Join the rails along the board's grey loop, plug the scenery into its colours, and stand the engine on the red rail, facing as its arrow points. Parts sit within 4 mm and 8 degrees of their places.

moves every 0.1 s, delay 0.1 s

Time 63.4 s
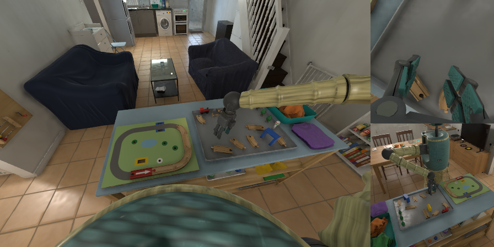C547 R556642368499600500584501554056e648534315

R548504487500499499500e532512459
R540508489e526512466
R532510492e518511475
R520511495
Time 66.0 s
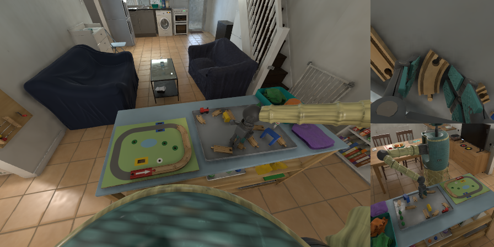C547 R579656362500600500584500555056e664544297

hold
R500499500500500500460
R500499500500500500460e502503498
R499500500500500500460
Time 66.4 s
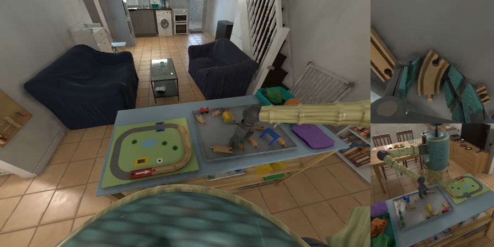C547 R579656362500600500584500555051e664544297

R499500500500500500460
R499500500500500500490
R500500499500500500490
R500500499500500500490
hold
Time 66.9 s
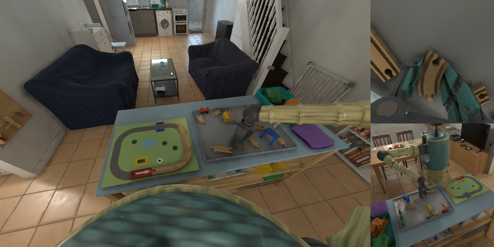C547 R578656362500600500584500555043e664544297

hold
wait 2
R497489501500501500500
R494480502500504500500
R486478504500509500500
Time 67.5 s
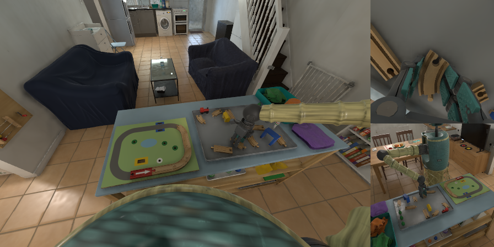C547 R578653362500600500584500554043e664544296

R478484507500514500500e489491515
R473490509499518500500e485493522
R472493510499519501500
R472495509500519501500
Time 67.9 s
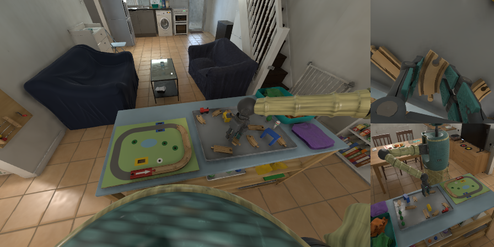C547 R569647365500600499594500534043e660540302

R472496509501519500500
R472497510500519500500e479493524
R472498510500519500500e480497523
R473498509500519500500
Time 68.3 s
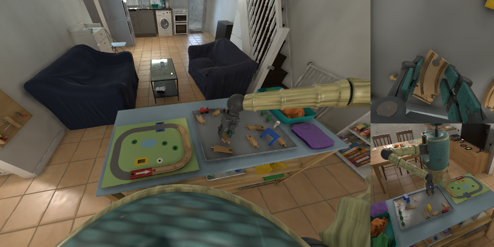C547 R557646369500600499600500506043e651536313

R473498509500519501500
R472498509500519501500
R472498509500519500500e477496521
R472498509500519500500e478497520
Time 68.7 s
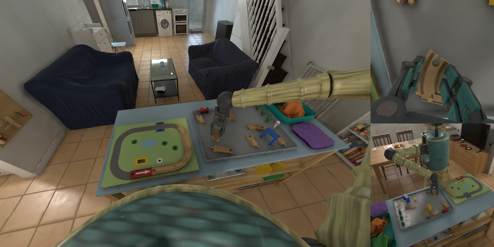C547 R545645373500600500597500477043e641533322

R472498509500518500500e478497519
R472498509500518500500e477496518
R472498510500519500500e477496517
R473498509500519501500
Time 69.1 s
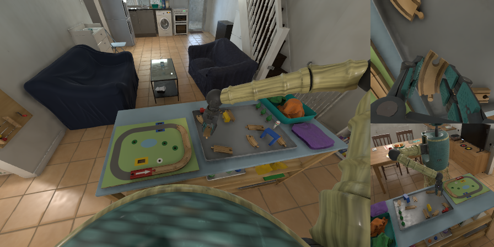C547 R533644378500600499587500451043e631532331

R472498509501519501500
R472498509501519500500
R472498509500519500500e475497515
R472498510500519500500e477499514
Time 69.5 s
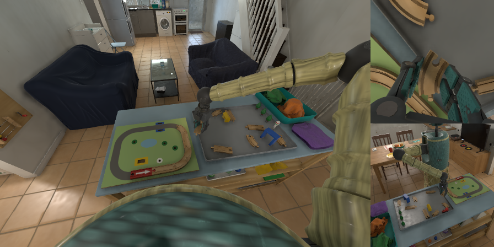C547 R521644382500600500569500428043e620529338

R473499509500519500500e475499514
R473498509500518500500
R472498509500518501500
R472497510500519501500
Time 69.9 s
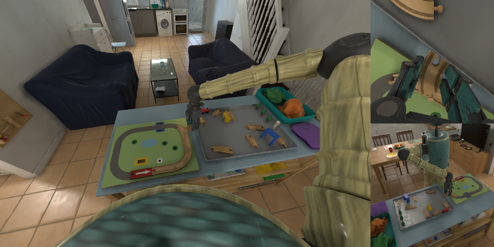C547 R511643385500600500550500413043e609529344

R473498509500519500500e473499511
R472498509500519500500e474499510
R472499509500519500500e472499510
R472499509501519500500e472498509
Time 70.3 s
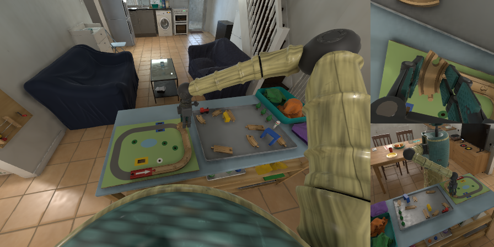C547 R498642390500600500519500402043e597528348

R473500509501519500500
R474502509500518500500
R475503508500517501500
R478505507500515501500
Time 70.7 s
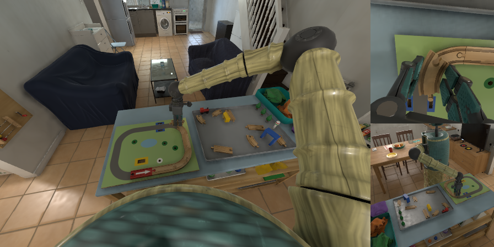C547 R486643394500600500492500400043e584527352

R482507506500512500500e482505506
R488510504500508500500e487507505
R493510503501505500500e492507504
R497506500e496504502
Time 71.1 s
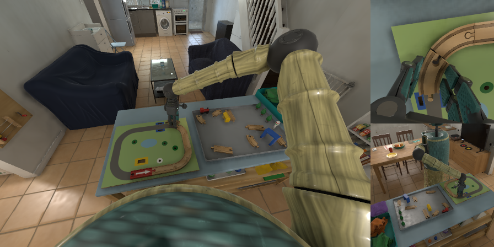C547 R479646396500600500476500403043e576529355

Re499500500
hold
hold
R500500500
hold
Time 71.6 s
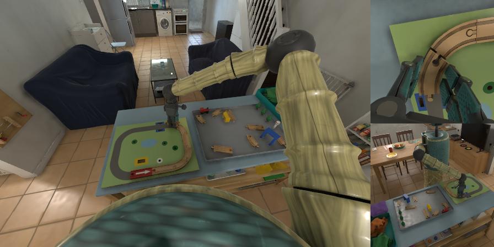C547 R479647396500600501475501403043e575529355

R500500500
hold
R501500500
hold
R500500500
hold
R499502500499500500500
R500506500499500499500
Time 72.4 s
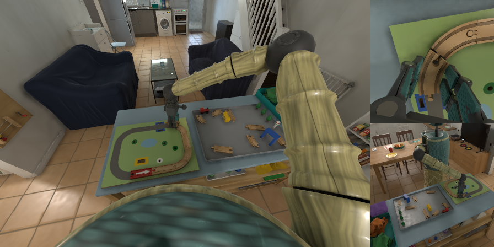C547 R479647396500600501475501403043e575529355

R500508500
R500507500500499499500
R500505500
R500504500
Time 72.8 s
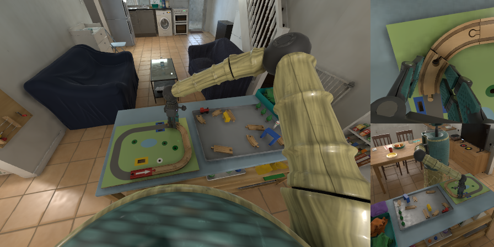C547 R479650396501600500475500403043e574531356

R500505500500501500500
R500507499
R499507499
hold
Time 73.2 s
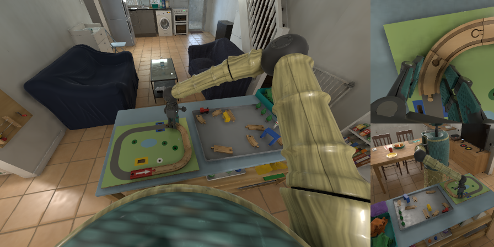C547 R479653396501600500475500403043e573532356

hold
hold
R500501500500500500513
hold
hold
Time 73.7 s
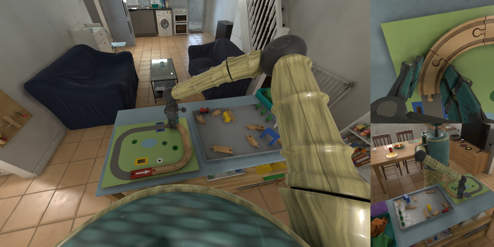C547 R479653396501600500475500403043e573532357

hold
hold
hold
R500488499
R503476498e509488495
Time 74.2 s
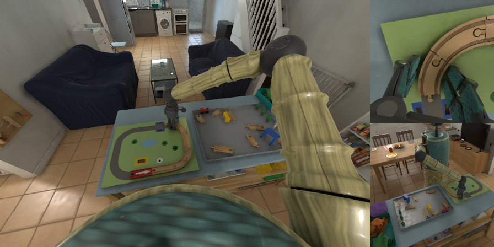C547 R479654396501600500475500403056e573533357

R516473490e522483490
R532478481500499500500e534481486
R542486475e541482483
R546493473500498500500e544484481
